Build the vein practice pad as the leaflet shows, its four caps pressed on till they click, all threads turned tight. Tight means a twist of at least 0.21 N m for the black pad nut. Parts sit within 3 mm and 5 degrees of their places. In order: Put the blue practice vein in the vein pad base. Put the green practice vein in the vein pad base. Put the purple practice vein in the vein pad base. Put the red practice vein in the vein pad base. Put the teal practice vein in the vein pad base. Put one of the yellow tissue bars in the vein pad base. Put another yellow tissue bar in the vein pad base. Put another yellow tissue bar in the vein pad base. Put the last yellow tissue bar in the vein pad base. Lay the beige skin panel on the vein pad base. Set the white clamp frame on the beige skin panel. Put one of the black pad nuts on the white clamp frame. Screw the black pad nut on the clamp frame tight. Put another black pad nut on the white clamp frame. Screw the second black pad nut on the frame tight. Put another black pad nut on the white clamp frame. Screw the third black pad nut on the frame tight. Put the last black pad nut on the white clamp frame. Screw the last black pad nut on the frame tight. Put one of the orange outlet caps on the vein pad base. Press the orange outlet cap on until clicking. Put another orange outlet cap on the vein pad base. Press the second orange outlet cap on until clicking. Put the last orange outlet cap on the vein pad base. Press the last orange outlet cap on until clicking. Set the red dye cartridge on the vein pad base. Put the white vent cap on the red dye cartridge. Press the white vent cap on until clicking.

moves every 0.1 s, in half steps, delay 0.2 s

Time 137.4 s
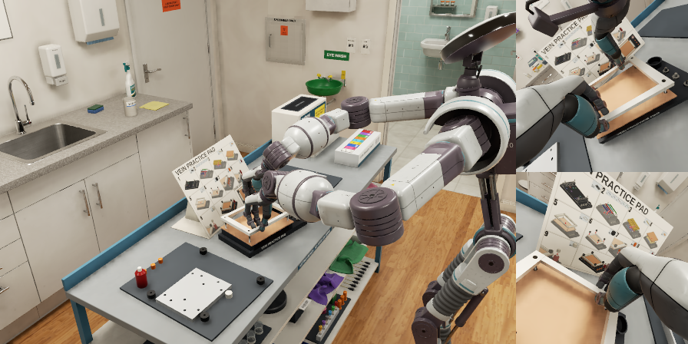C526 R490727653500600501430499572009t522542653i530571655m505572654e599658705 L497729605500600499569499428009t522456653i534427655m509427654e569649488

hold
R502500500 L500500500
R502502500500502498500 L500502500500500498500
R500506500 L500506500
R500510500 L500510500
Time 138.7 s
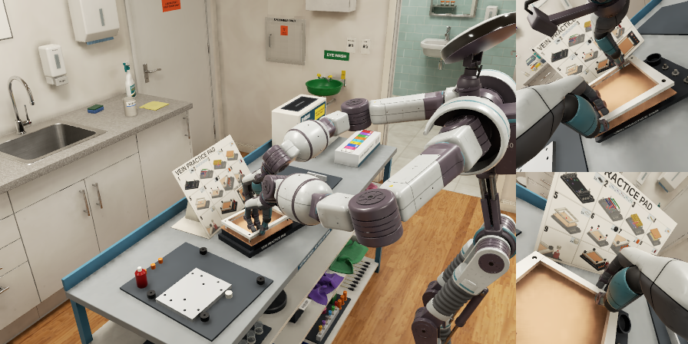C526 R490731653501600501431500572009t522542653i530571655m505572654e599659704 L497733605501600499570499428009t522456653i534427654m509427654e568650489

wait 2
R500506500 L500506500
R502512500 L500512500
R502516500e502516498 L500516500
R500514500 L500514500
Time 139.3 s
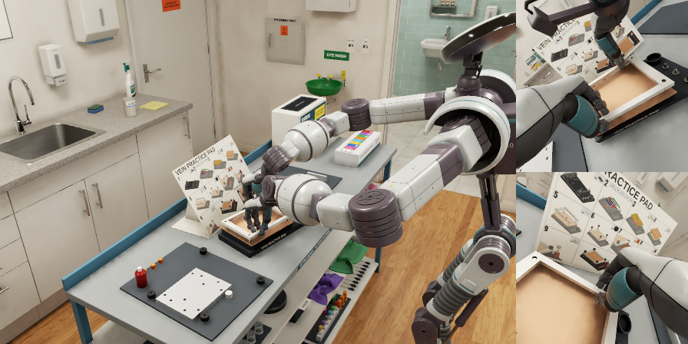C526 R490732653501600501431500572009t522542653i530571655m506572654e599660704 L497734605501600499570499428009t522456653i534427654m509427654e568650489

R500512500 L500512500
R500512500t501512497i500492497m500496498 L500512500t501488497i499507498m499505498
Rt500504499i500497499m500499499 L500508500t500496499i500502499m500502499
Rt500500499i500501500m500501500 Lt500501500i500499500m500499500
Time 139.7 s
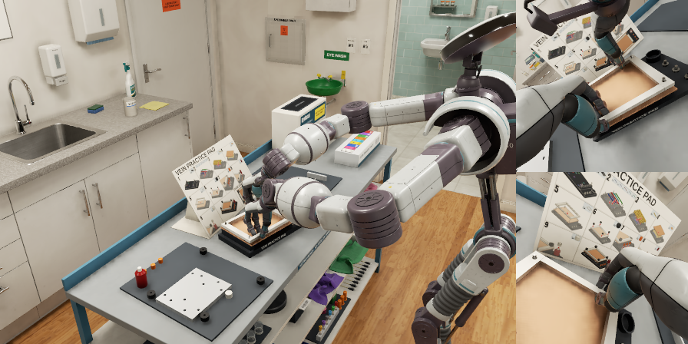C526 R490735653501600501431500572009t522542653i530571655m506572654e600662704 L497737605501600499570499428009t522456653i534427655m509426654e568651490

R500500500t500500499
Rt500499500i500501500m500501500 Li500499500m500499500
Ri500501500m500501500 Lt500501500i500499500
Rt500497500i500503500m500503500 Lt500503500i500497500m500497500
Rt500495500i500507500m500506500 Lt500508500i500494500m500494500
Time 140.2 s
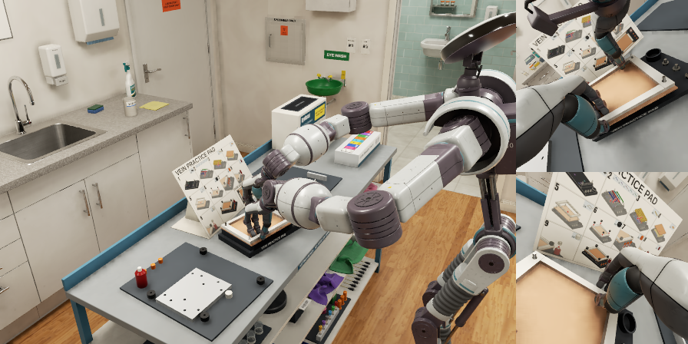C526 R490736653501600501431500572013t521540653i530573655m506573654e600663703 L497737605500600499570499428013t522458654i534425655m509425655e568652490

Rm500506500 Lt500506500
Rt500498500 Li499498500m500498500
hold
hold
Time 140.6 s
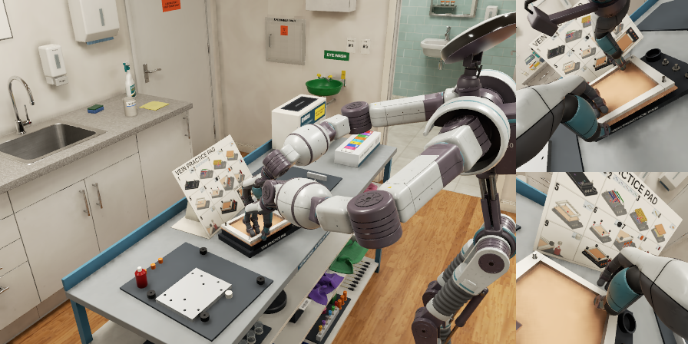C526 R490736653501600501431500572024t521535653i530580655m506579654e600663703 L497737605500600499570499428025t522465654i534420655m509419655e568652490

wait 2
R500482500 Lt500500499
R500462500
R502436502500498500500
R507424507500496500500 L502496500
R520412522 L502482500
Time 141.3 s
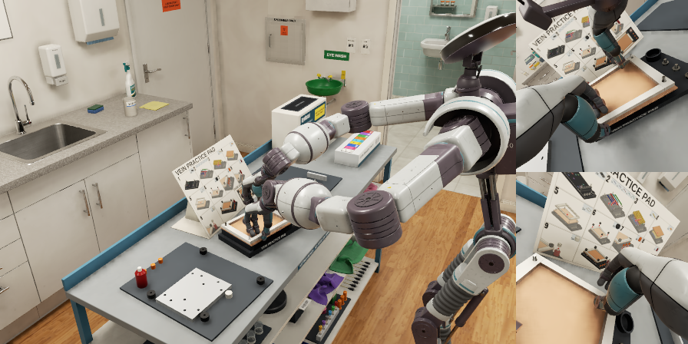C526 R490732653501600501431500572024t521535653i530580655m506580654e600661704 L497737605501600499570499428024t522465653i533420655m509420654e568652490

R537412535500496500500 L500464502500498500500t500502500i500497500m500498500
R559430557500496500500e538468588 L492444505500484500500t500506500i500494500m500494500
R574452569500496500500e551482601 L483434513500470500500
R583478580500496498500e561494606 L459436531500462500500
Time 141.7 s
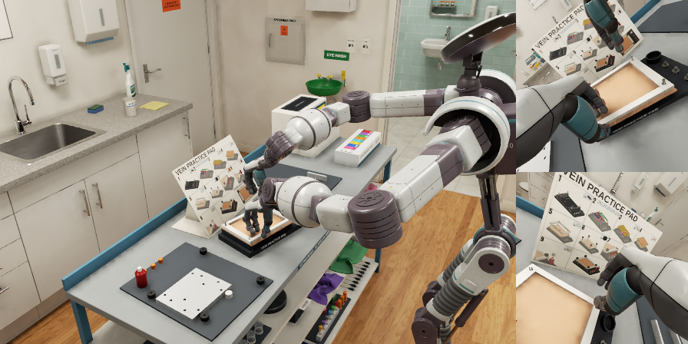C526 R494716656500600501429499571024t521535653i530580655m506580654e601652713 L497734605500600499570499428025t522465653i533420655m509419654e568651489

R585490580498496498500e567496602 L436446549500460500500
R583498582498496498500 L414466561500460500500e439526579
R583502582500496498500 L406482566498460500500e436528593
R585504580500496498500 L408498564498460500500e437532601
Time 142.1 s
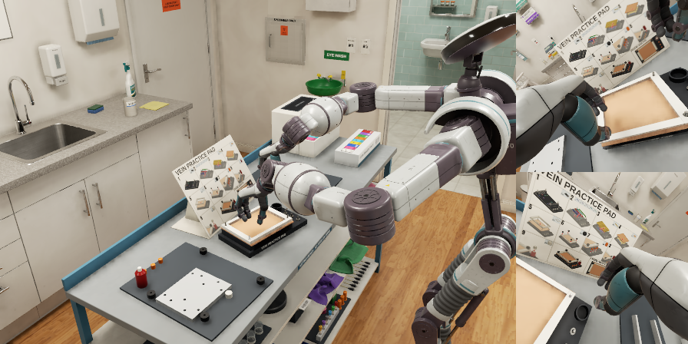C526 R510709671499600501427499569024t521535653i530580655m506580654e613649733 L489722610501600500585499447036t522470653i533414655m509414654e564652494

R587500580500496498500 L414500561498460502500
R589500580498496498500 L429504550500460502500
R587500580498496498500 L444508541500462504500
R587502580500496498500 L466506523498474504500
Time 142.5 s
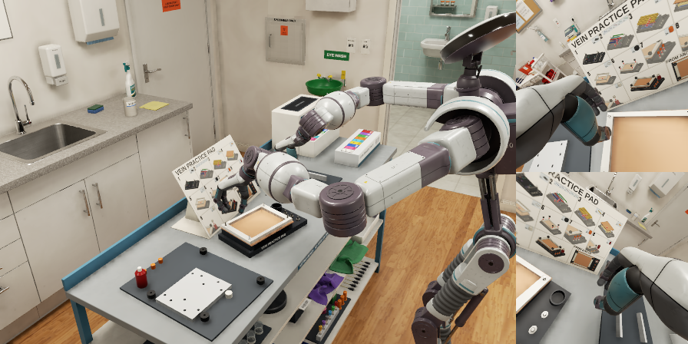C526 R527709686499600501425499566024t521535653i530580655m506580654e629648751 L471720622502600500596498472036t522470653i533414655m509414654e551658513

R587502580500496498500 L487504511498490502500
R588500578500496500500
R586498576500496500500 L502502498
R586500578500496498500
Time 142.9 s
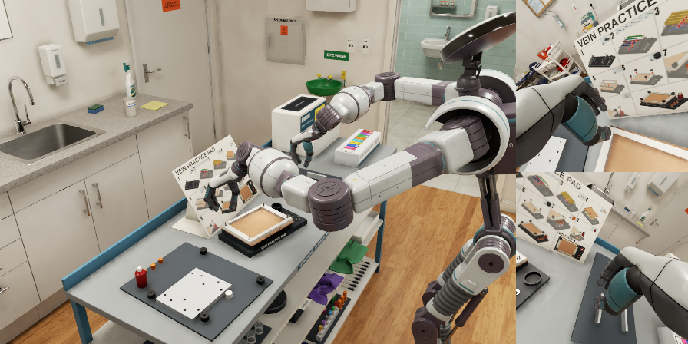C526 R545710703500600501423499564024t521535653i530580655m506580654e649647766 L463720628501600499599499490036t522470653i533414655m509414654e547661524

R585500580498496498500
R585500580498496498500
R585500580500496500500
R586498578500496500500
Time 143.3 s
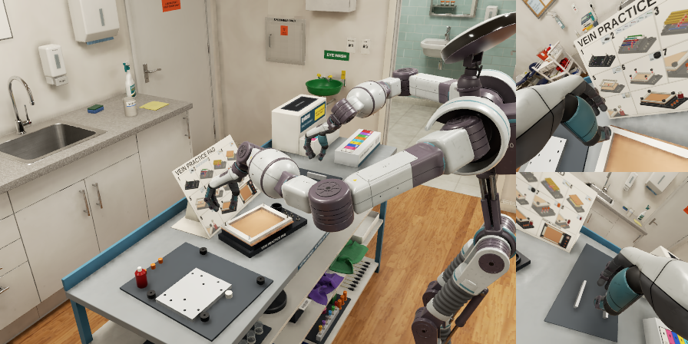C526 R562709718499600501421499562024t521535653i530580655m506580654e673646776 L464721628501600499599499489036t522470653i533414655m509414654e547661524

R586500578500496500500
R586500578500496500500e630482511
R584502578500496500500
R574502571498496500500
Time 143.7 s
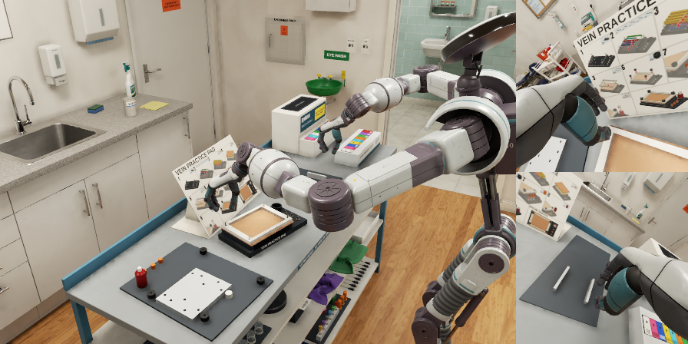C526 R579709734499600501420499559024t521535653i530580655m506580654e699644781 L464721628501600499599499489036t522470653i533414655m509414654e547661524

R563506558498496498500
R541516538
R521526518500498500500
R505522507
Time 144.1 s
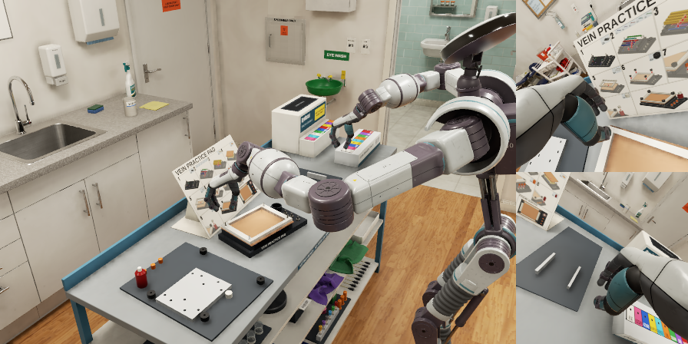C526 R595710748499600500418499557024t521535653i530580655m506580654e722642781 L464720628501600499599499489036t522470653i533414655m509414654e547661524

R500510502
hold
R500500500
hold
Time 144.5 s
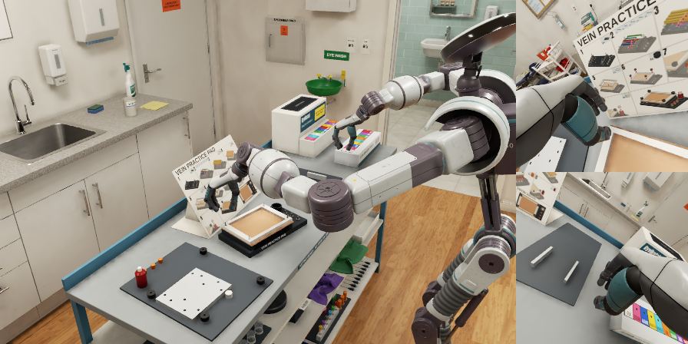C526 R597714751499600500417499556024t521535653i530580655m506580654e727643781 L463721628501600499599499489036t522470653i533414655m509414654e547661524

hold
hold
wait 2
B500504500
B500510500
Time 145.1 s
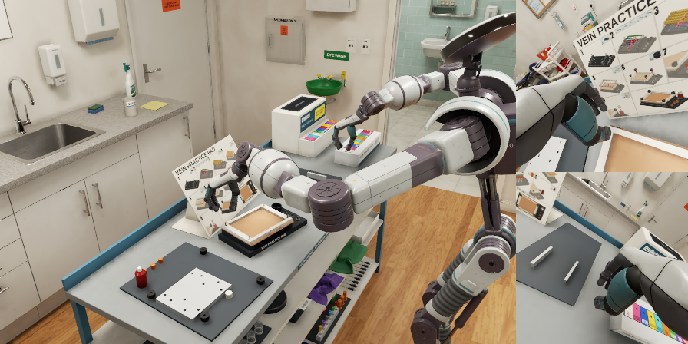C526 R597714751499600500417499556024t521535653i530580655m506580654e726643781 L463721628501600499599499489036t522470653i533414655m509414654e547661524

B500517500
B500524500
B499530500
B499534500
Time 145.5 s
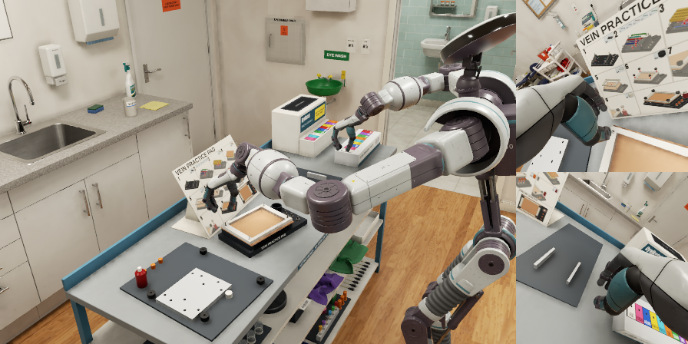C526 R595714747499600500417499556024t521535653i530580655m506580654e725643778 L462720625501600499599499489036t522470653i533414655m509414654e545661522

B499536500
B500536500
B500535500
B500533500
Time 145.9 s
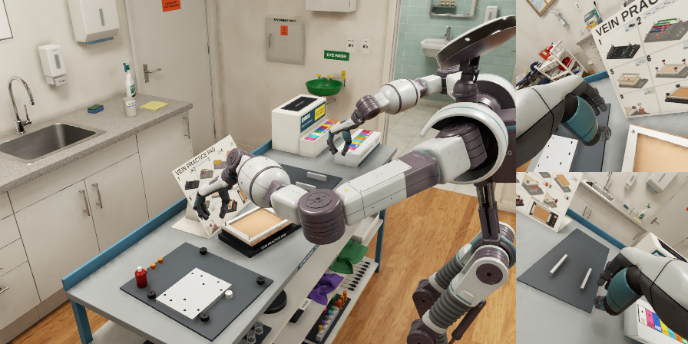C526 R588714735499600500417499556024t521535653i530580655m506580654e718643767 L454721612501600499599499489036t522470653i533414655m509414654e538661510

B499529500
B499523500
B500517500
B500510500
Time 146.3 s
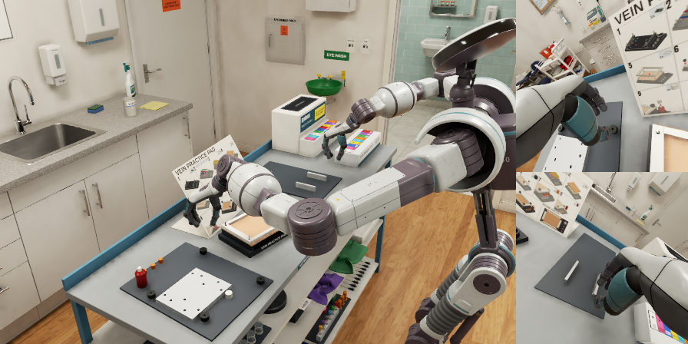C526 R582714725499600500417499556024t521535653i530580655m506580654e711643755 L448721602501600499599499489036t522470653i533414655m509414654e531661499

hold
hold
hold
hold
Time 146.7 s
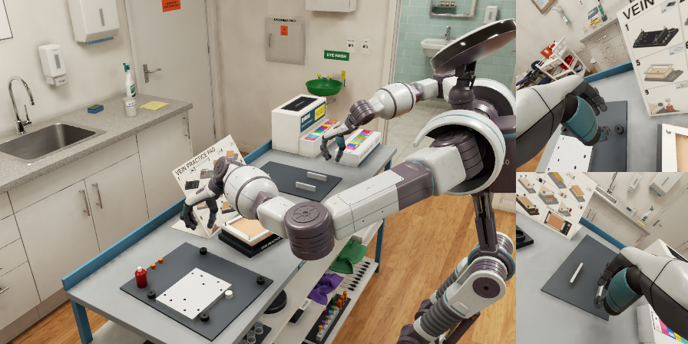C526 R579714721499600500417499556024t521535653i530580655m506580654e709643751 L446721598501600499599499489036t522470653i533414655m509414654e529661494

hold
hold
hold
hold
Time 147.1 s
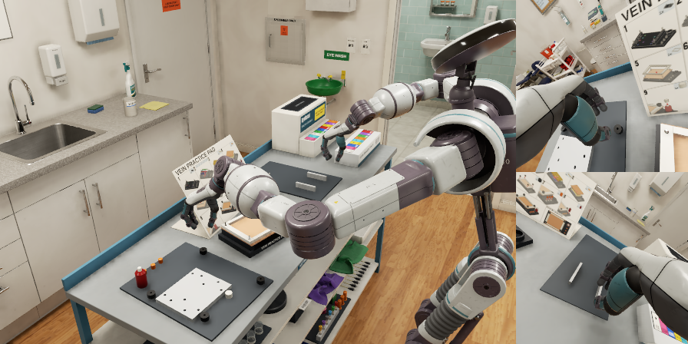C526 R580714721499600500417499556024t521535653i530580655m506580654e709643751 L446721598501600499599499489036t522470653i533414655m509414654e529661495

hold
L500518500
L498540500
L498562498
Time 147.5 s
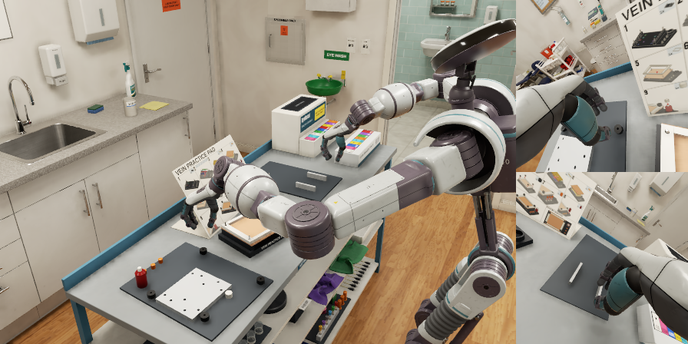C526 R579714721499600500417499556024t521535653i530580655m506580654e709643751 L446721598501600499599499489036t522470653i533414655m509414654e529661495

L496568500
L498570498
L498562500
L498550498e502512504
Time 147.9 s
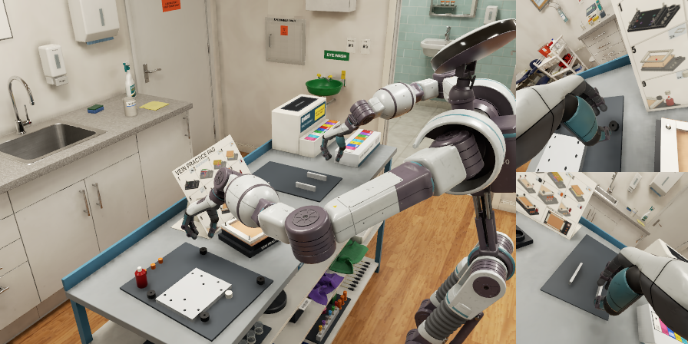C526 R579714721499600500417499556024t521535653i530580655m506580654e709643751 L445733598501600499599499489036t522470653i533414655m509414654e530666496

L498538500
L500522500
hold
L500502500
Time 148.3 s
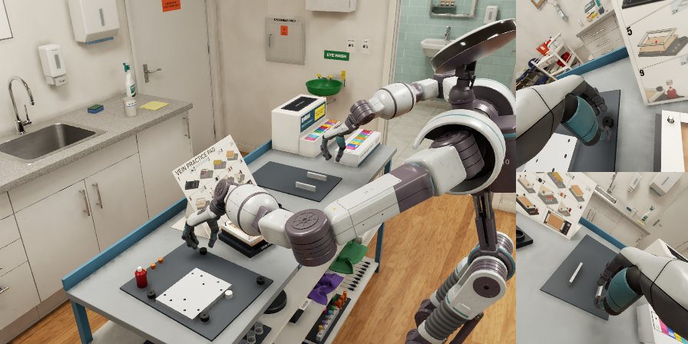C526 R579714721499600500417499556024t521535653i530580655m506580654e709643751 L445742598501600499599499489036t522470653i533414655m509414654e530669497

hold
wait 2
L500508500
L502516500
L502522500
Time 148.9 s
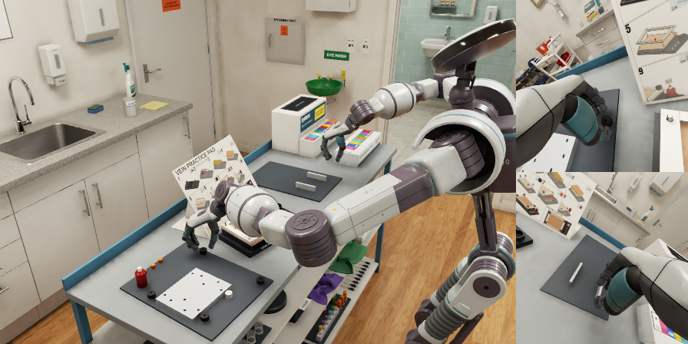C526 R580714721499600500417499556024t521535653i530580655m506580654e709643751 L445743598501600499599499489036t522470653i533414655m509414654e530670497

L500518500
L500516500
L500514500
L500510500
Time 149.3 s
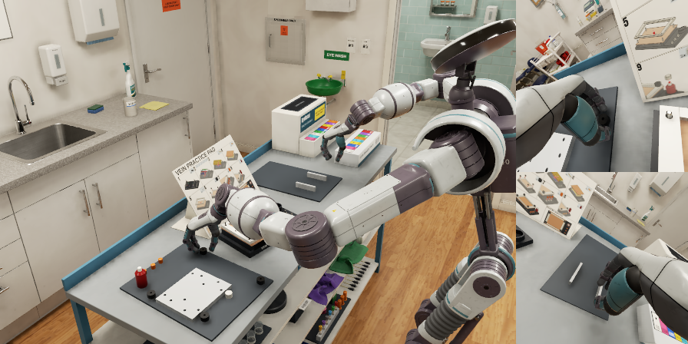C526 R579714721499600500417499556024t521535653i530580655m506580654e709643751 L445746598501600499599499489036t522470653i533414655m509414654e530671498

hold
hold
Lt500499500i500502500m500502500
Lt500496500i500505500m500505500
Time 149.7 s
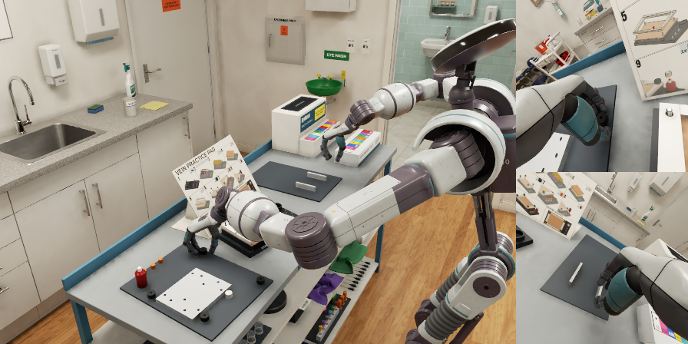C526 R579714721499600500417499556024t521535653i530580655m506580654e709643751 L445748598501600499599499489036t522470653i533414655m509414654e531672498

Lt500492500i500509500m500508500
Lt500490501i500505500m500505500
Lt500495501i500506500m500505500
Lt500502500i500501500m500501500
Lt501493497i499506498m499505498
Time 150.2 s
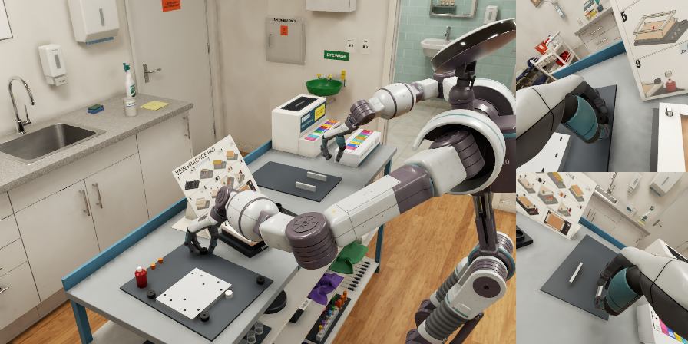C526 R579714721499600500417499556024t521535653i530580655m506580654e709643751 L445748598501600499599499489024t522465653i533421655m509420655e531672498

Lt502483494i499509497m499508496
Lt502480494i499510497m499509497
L500500500t501480494i499510497m500508497
Lm500509497
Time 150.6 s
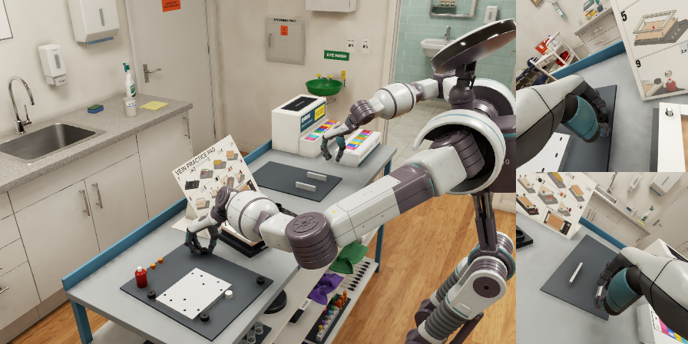C526 R580714721499600500417499556024t521535653i530580655m506580654e709643751 L445748598501600499599499489019t522463653i533423654m509423654e531672498

Lt501481494i498511497m500510496
hold
Lt500482495i498510497
L500492500t500484495i498509497m500508497
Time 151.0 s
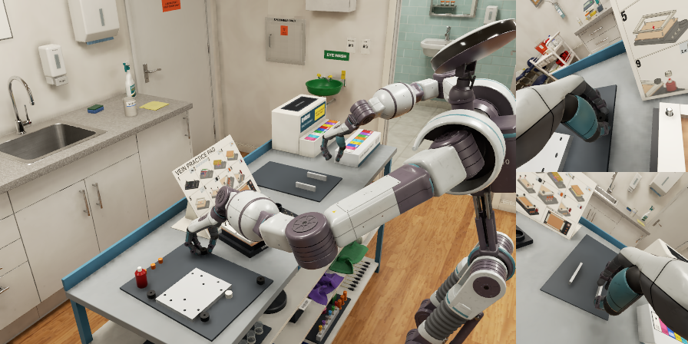C526 R580714721499600500417499556024t521535653i530580655m506580654e709643751 L445748598501600499599499489016t522461652i534424654m509423654e531672498

L500480500
L500462500t500485495i498508497m500507497
L502448502t500486496
L507434509t500487496e495472493
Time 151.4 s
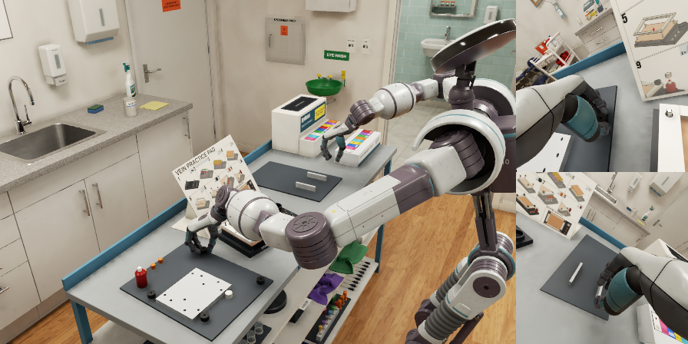C526 R579714721499600500417499556024t521535653i530580655m506580654e709643751 L445747598501600499599499489017t522461653i534425655m509423654e531671498

L514422519t500486496e492468499
L527422535
L543436554
L554462571
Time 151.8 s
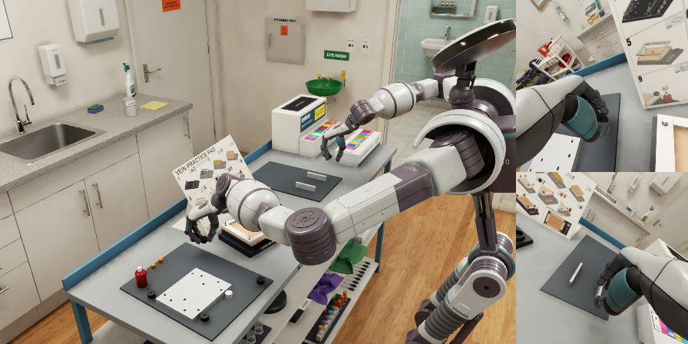C526 R579714721499600500417499556024t521535653i530580655m506580654e709643751 L446737599501600499599499489017t522461653i534425654m509424654e530667496

L559482579
L556496575e484508545
L553504565
L538510548
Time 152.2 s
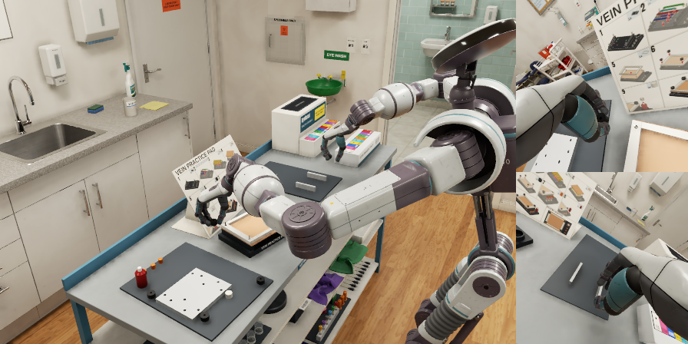C526 R580714721499600500417499556024t521535653i530580655m506580654e709642751 L456725612501600499599499489017t522461653i534425654m509424654e527666502

L523518530
L509522511
L504514502
L502506500
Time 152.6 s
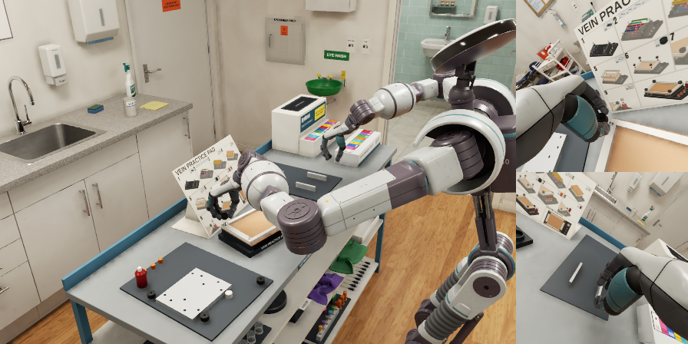C526 R580714721499600500417499556024t521535653i530580655m506580654e709643751 L465727623501600499599499489017t522461653i534425654m509424654e525669509

hold
hold
hold
hold
L498504502t499485496
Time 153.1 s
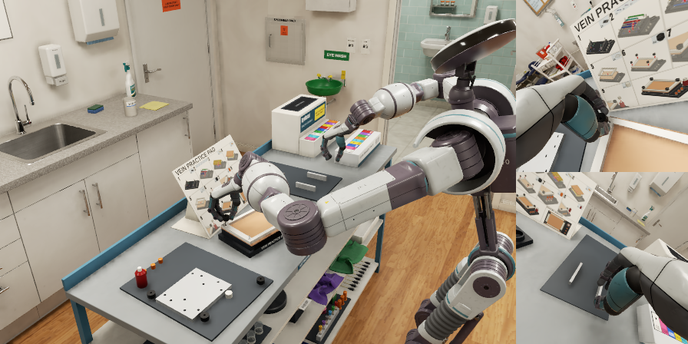C526 R580714721499600500417499556024t521535653i530580655m506580654e709643751 L465729623501600499599499489017t522461653i534425654m509424654e526670510

L498508504
L498510504
L498508502
L500506500
L500506500
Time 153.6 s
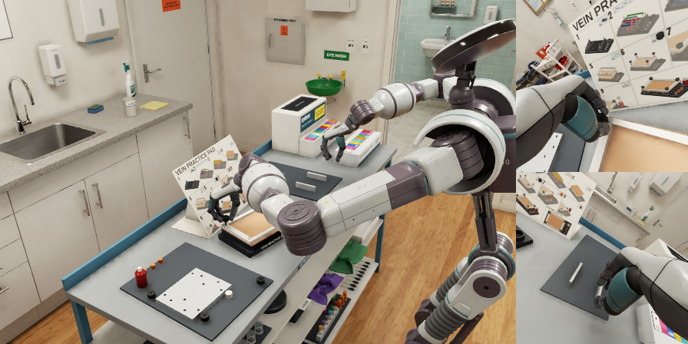C526 R579714721499600500417499556024t521535653i530580655m506580654e709643751 L465730624501600499599499489017t521462653i534425654m509423654e526670510

L500508500
L500508500
hold
hold
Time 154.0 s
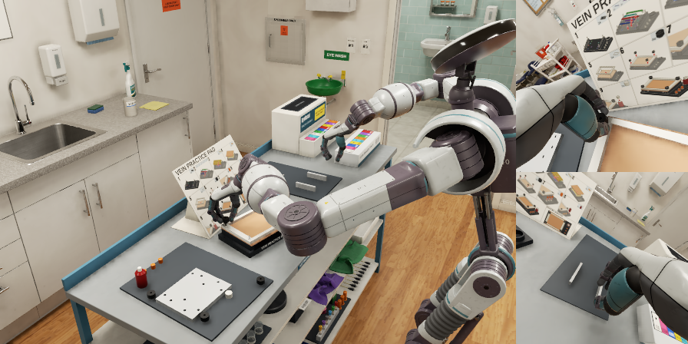C526 R580714721499600500417499556024t521535653i530580655m506580654e709643751 L465731624501600499599499489017t521462653i534425654m509423654e526671510

hold
L500506500
L500510500502504500500
L500510498502528500500
L498506498500554502500e508480459
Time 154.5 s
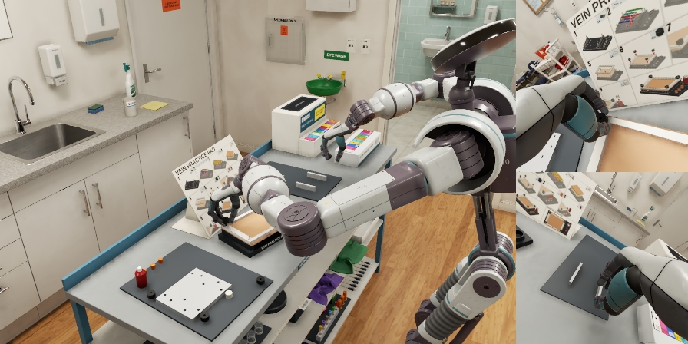C526 R579714721499600500417499556024t521535653i530580655m506580654e709643751 L465732624501600499599499489017t521462653i534425654m509423654e526671510

L498502496500568502500
L498502496500566500500t500489497i499505499m500505499
L498502498502544500500t500496499i500502500m500502500
Lt500501500i500500499m500500499
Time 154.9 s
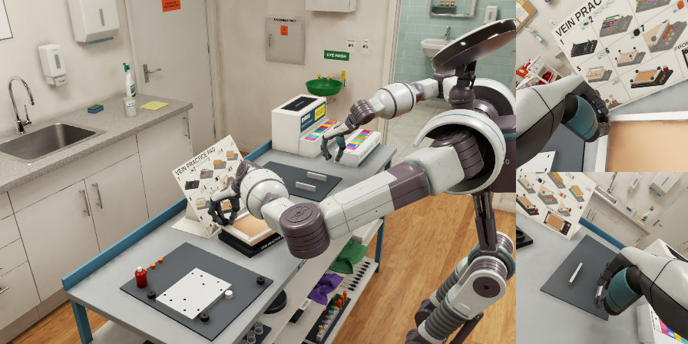C526 R580714721499600500417499556024t521535653i530580655m506580654e709643751 L465734624500600499592500460017t521462653i534425654m509424654e527669504

Li500500499m500499500
L498502500500500498500t499501500i500499500m500499500
Lm500498500
Lt499503500i499497500m500496500
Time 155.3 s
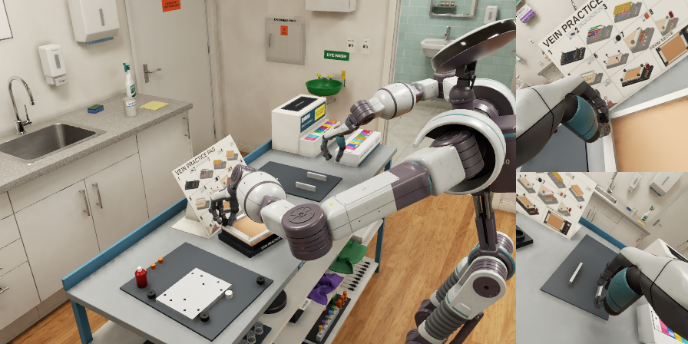C526 R580714721499600500417499556024t521535653i530580655m506580654e709643751 L465734623500600500582500443020t522463653i534424654m509423654e528667501

Lt499507500i499491500m500493500
Lt499507500i499489500m500493500
Lt500504500i500493500
Li500498500
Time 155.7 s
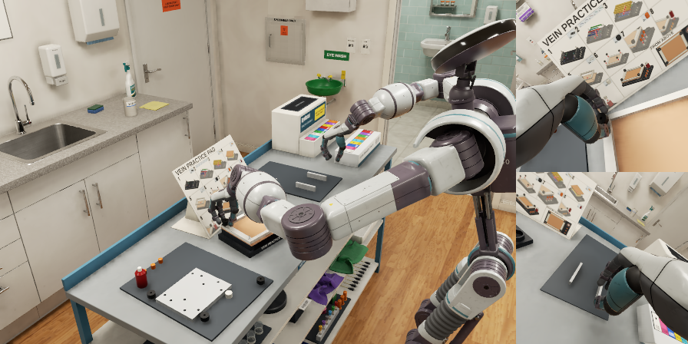C526 R579714721499600500417499556024t521535653i530580655m506580654e709643751 L464734623500600500582500443027t521467653i533420654m509418654e528667501

Li501501500
hold
L492498503
L483496507t500499500
L472496500
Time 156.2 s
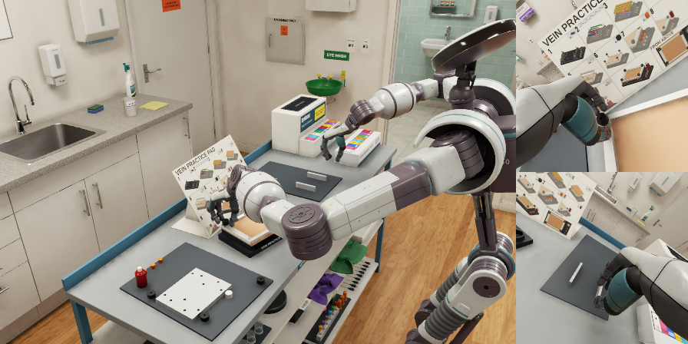C526 R579714721499600500417499556024t521535653i530580655m506580654e709643751 L465734623500600500582500443037t521471653i534414654m509414654e528667501

L467500491498498500500
L461500493498496500500m500500501
L459500506500494500500
L466500523t500494499e489498533
